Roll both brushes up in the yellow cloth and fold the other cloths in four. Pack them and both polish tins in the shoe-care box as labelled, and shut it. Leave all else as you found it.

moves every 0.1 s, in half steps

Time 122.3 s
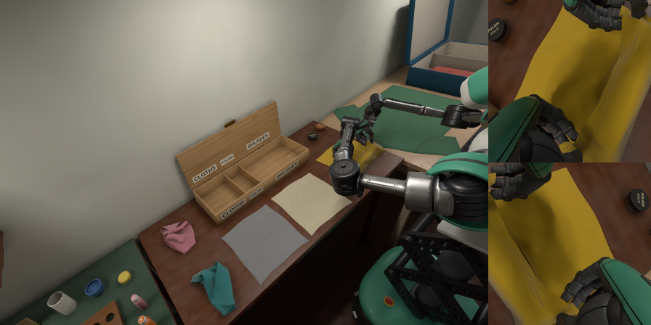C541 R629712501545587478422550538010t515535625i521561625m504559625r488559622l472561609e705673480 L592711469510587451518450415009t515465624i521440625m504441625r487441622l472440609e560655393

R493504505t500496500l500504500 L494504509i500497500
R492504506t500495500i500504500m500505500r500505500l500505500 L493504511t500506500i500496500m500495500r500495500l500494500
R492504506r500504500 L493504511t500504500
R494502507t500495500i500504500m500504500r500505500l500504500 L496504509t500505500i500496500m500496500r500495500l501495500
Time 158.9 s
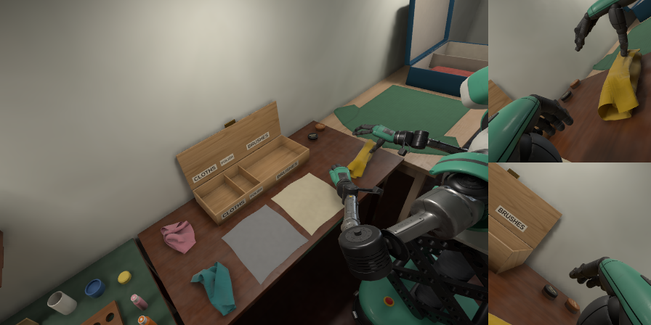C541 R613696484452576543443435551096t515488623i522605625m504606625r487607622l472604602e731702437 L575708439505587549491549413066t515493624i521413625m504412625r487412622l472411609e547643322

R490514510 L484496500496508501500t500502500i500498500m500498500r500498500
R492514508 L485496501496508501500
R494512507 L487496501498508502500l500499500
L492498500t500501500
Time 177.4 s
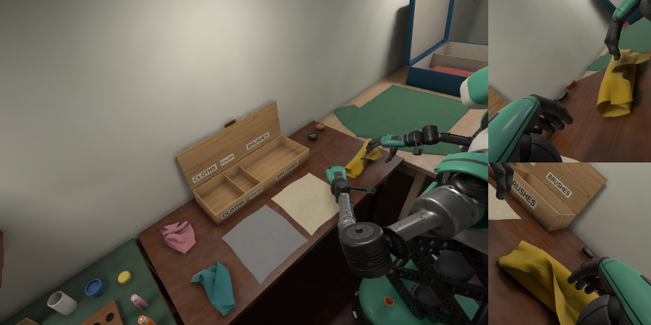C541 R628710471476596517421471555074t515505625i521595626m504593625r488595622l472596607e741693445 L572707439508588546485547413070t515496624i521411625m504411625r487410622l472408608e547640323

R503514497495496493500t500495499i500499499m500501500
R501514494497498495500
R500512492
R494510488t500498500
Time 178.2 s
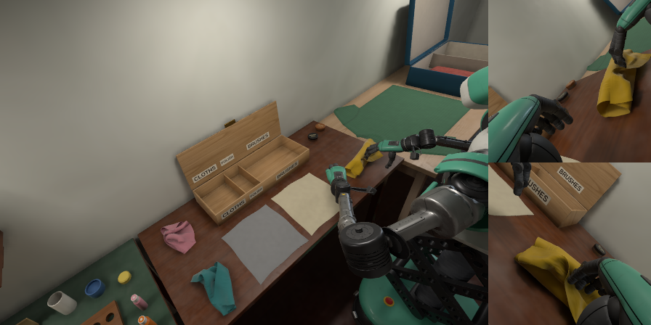C541 R625714466480597514420475554079t515499624i521594625m504594625r488595622l472596607e737696443 L572707439508588546485547413070t515496624i521411625m504411625r487410622l472408608e547640323

R483508476
R486508478
R488508479
R488510479
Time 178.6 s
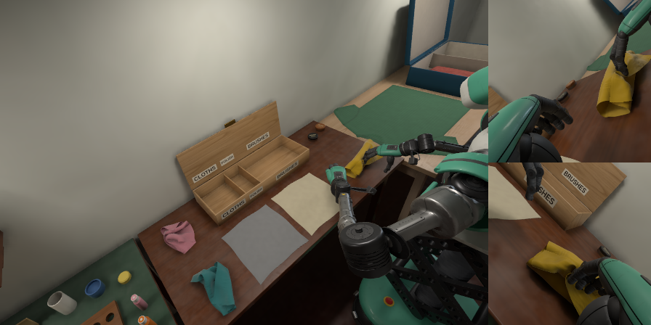C541 R622716462480597514420475554079t515499624i521594625m504594625r488595622l472596607e734699441 L572707439508588546485547413070t515496624i521411625m504411625r487410622l472408608e547640323

R488508479
R490508479
R490508479
R493508478
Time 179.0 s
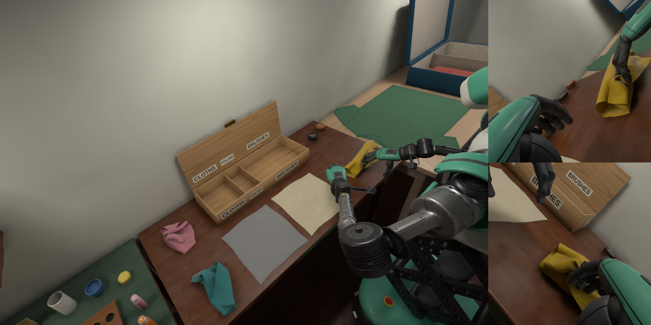C541 R620718458480597514420475554079t515499624i521594625m504594625r488595622l472596607e732701438 L572707439508588546485547413070t515496624i521411625m504411625r487410622l472408608e547640323

R494508480
R495508478
R497506479
R499506479
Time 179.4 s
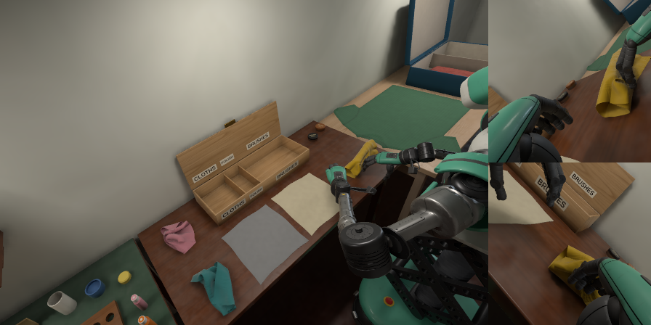C541 R619720453480597514420475554079t515499624i521594625m504594625r488595622l472596607e731702435 L572707439508588546485547413070t515496624i521411625m504411625r487410622l472408608e547640323

R501504480
R501502480
R502502482
R503502486
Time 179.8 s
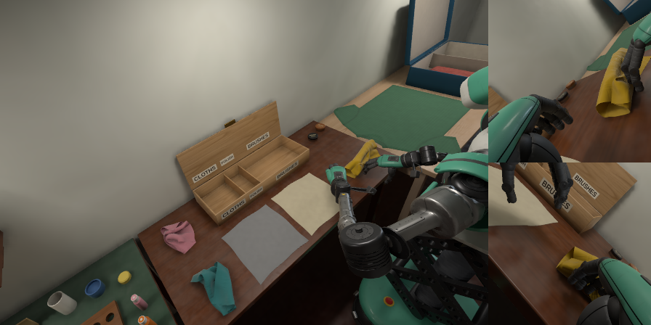C541 R619720449480597514420475554079t515499624i521594625m504594625r488595622l472596607e731703433 L572707439508588546485547413070t515496624i521411625m504411625r487410622l472408608e547640323

hold
R500500498
hold
hold
R497492505502500502500t500502500i500499500m500498500r500498500l500499501
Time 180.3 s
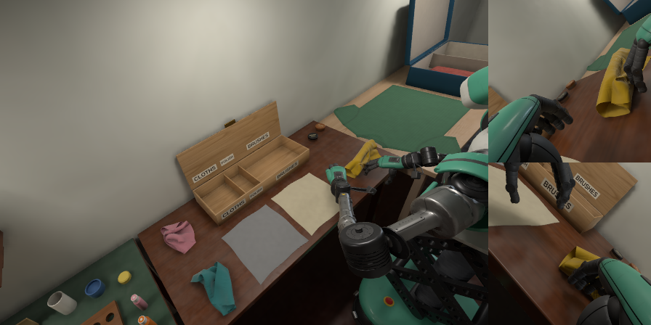C541 R620721448480597514420475554079t515499624i521594625m504594625r488595622l472596607e731703432 L572707439508588546485547413070t515496624i521411625m504411625r487410622l472408608e547640323

R493484513503502505500t500504501i500496501m500499500r500496500l500496501
R489476522505504507500t500502500i500496500m500498500r500499500l500499501
R488474526506504510500t500504500i500494500m500495500r500495500l500496502
R486472527508504512500t500502500l500496501e495498513
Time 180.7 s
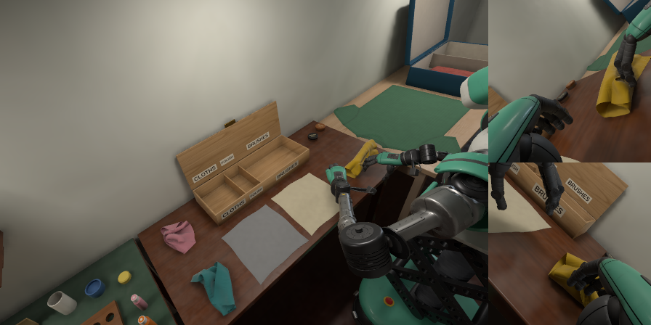C541 R617717452475595517422470555073t515503625i521589625m504592625r488592622l472593608e730703433 L572707439508588546485547413070t515496624i521411625m504411625r487410622l472408608e547640323

R485470529509504512500t500503500i500495500m500495500l501493501
R485470529509504512500t500503500i500496500m500495500r500495500
R486474527508504510500t500505500i500495500m500495500r500495500l500495500
R487480522508504510500t500508500i500495500m500495500r500495500
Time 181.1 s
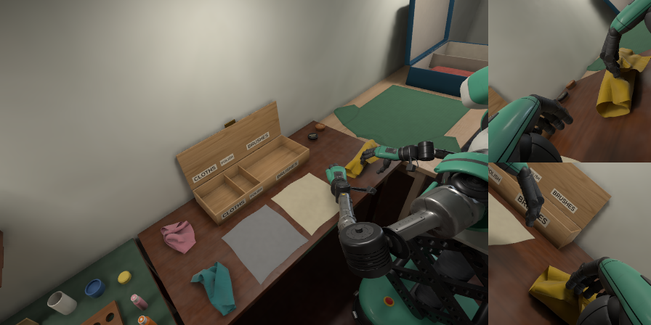C541 R614711458468592523426461555063t515507625i521584625m504585626r488585622l473585609e728703435 L572707439508588546485547413070t515496624i521411625m504411625r487410622l472408608e547640323

R490486518506504508500t500505500i500495500m500495500r500495500l500495500
R493494513506504508500i500496500m500495500r500495500
R494500509505504507500t500503500i500495500m500495500r500495500l500496500
R495506505505504505500t500503500m500495500r500495500
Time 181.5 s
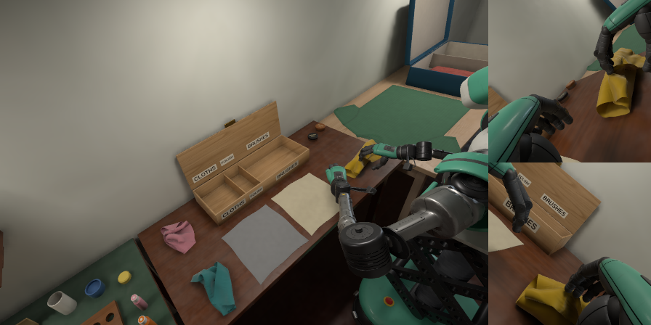C541 R612709461464589528430455555052t515512625i521579625m504580626r488580622l473581609e728703434 L572707439508588546485547413070t515496624i521411625m504411625r487410622l472408608e547640323

R495508505503504505500t500504500i500496500m500495500r500495500l500496500
R495510505503502505500t500504500
R495510505503502503500t500505500i500496500m500495500r500495500l500496500
R497508503503502503500t500505500
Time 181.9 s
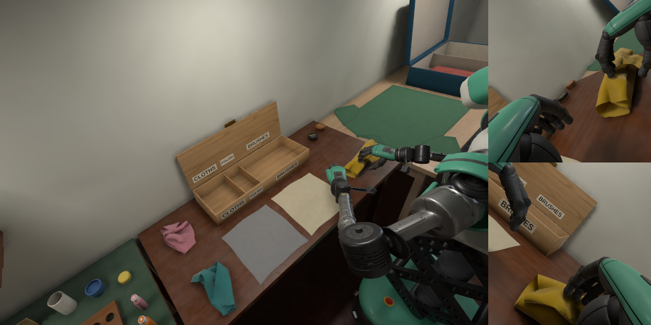C541 R611711462462587531433451555042t515517625i521574625m504574625r488574622l472576609e728704433 L572707439508588546485547413070t515496624i521411625m504411625r487410622l472408608e547640323

R498506502t500505500i500495500m500495500r500495500l500495500
R498506502t500505500
Rt500504499i500499500m500499500r500495500l500494500
R500502502t500508498i500497499m500498499r500494500l500494500
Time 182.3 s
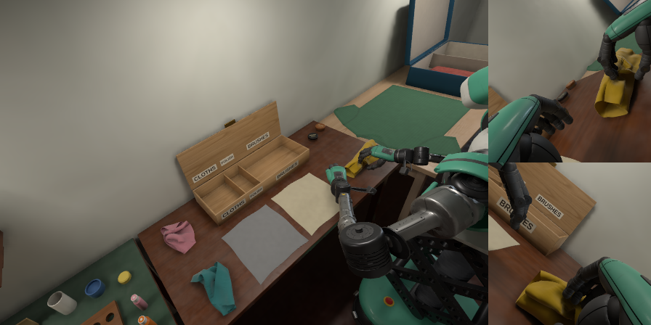C541 R610712463461587532433450555031t515523625i521569625m504569625r488569622l472571609e728704432 L572707439508588546485547413070t515496624i521411625m504411625r487410622l472408608e547640323

R500502502t500505500i500496500m500495500l500496500
Rl500497500
R500502500t500502501i500497501
Rt500504500i500496500m499496500r500497500l500496500
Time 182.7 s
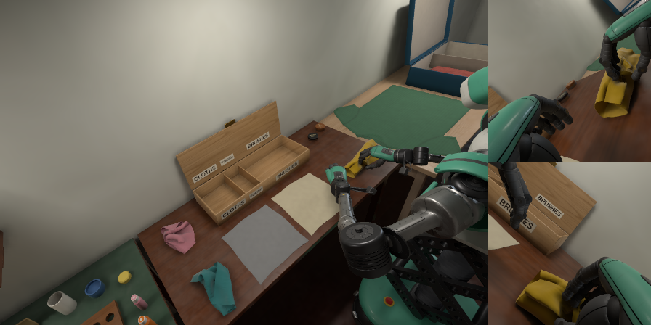C541 R610712463461587532433450555022t515527624i521566625m505564625r488564622l472566609e728704432 L572707439508588546485547413070t515496624i521411625m504411625r487410622l472408608e547640323

R500502500t500505500i500495500
Rt500504499i500498499m500499499r500495500l500495500
Rt500508498i500496499m500498499r500495500l500495500
Rt500504500i500497500m500497500r500497500l500498500
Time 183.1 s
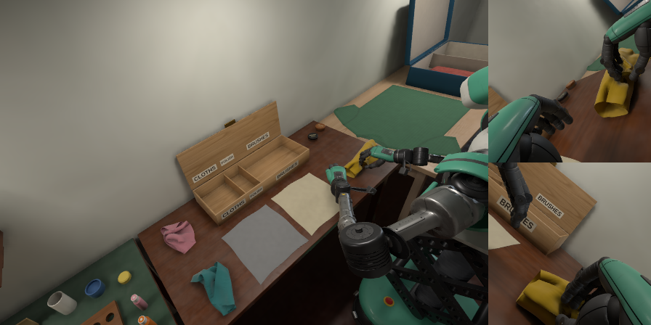C541 R610713463461587532433450555013t516533624i521561625m504561624r488559622l472561609e728704432 L572707439508588546485547413070t515496624i521411625m504411625r487410622l472408608e547640323

R498500500t500502499i500499500m500500501r500498500l500498500
Rt499498501i500501501m500500501r500501500l500501500
Rt499500500i501500500r500498500l500498500
Rt500506499i500497499m500498499r500497500l501497500
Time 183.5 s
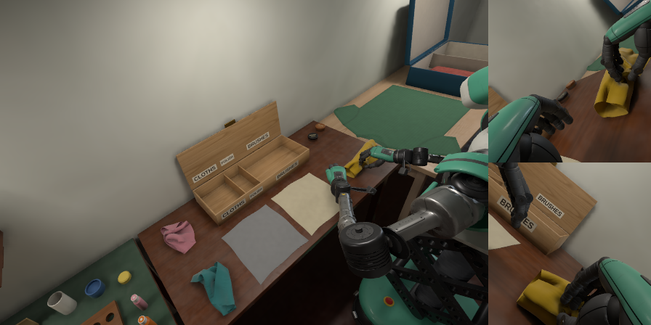C541 R610713463461587532433450555010t515535624i521560625m504560625r488557622l472559609e728704432 L572707439508588546485547413070t515496624i521411625m504411625r487410622l472408608e547640323

Rt500499500i500499500m500499500r500499500l501500500
Rt501504499i500498499m500498499r500498500l500498500
Rt500498501i500500501m500499500r500503500l500503500
Rt500501500r500499500l500498500
R500500500t500505499i500498500m500499500r500499500
R500502500t500499501i500499500m500500501r500499500l500499500
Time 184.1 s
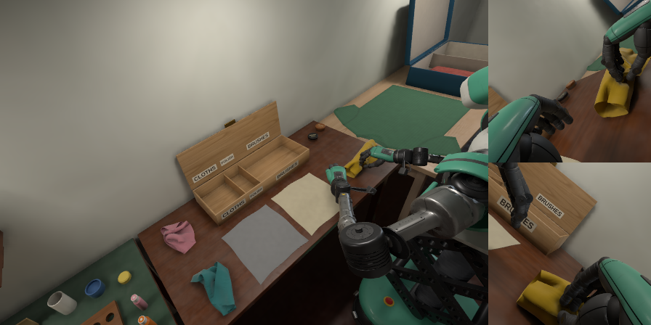C541 R610713463461587532433450555006t515537624i521558625m504558625r488556622l472558609e728704432 L572707439508588546485547413070t515496624i521411625m504411625r487410622l472408608e547640323

Rt500503499i500497499m500499500r500497500l500498500
Rt500498501i500499500m500499500r500501500l500502500
Rt500502499r500497500l500497500
Rt501506498i500497499m500498499l500498500
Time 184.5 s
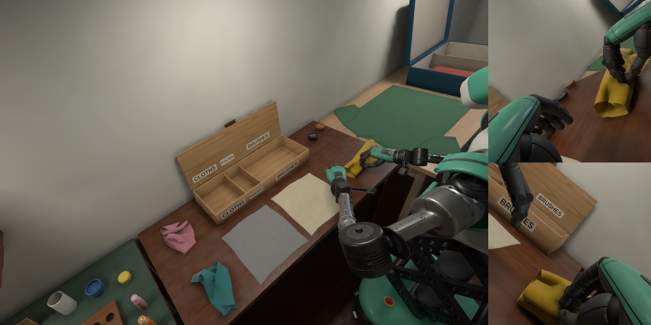C541 R610713463461587532433450555002t515540623i521556625m504557625r488554622l472556609e728704432 L572707439508588546485547413070t515496624i521411625m504411625r487410622l472408608e547640323

Rt500502500i500497500m500496500r500494500l500495500
Rt500500501i500497500m500496500r500494500l500495500
Rt499499502i500497501m500496501l500495500
Rt500502501i500496500m500496500
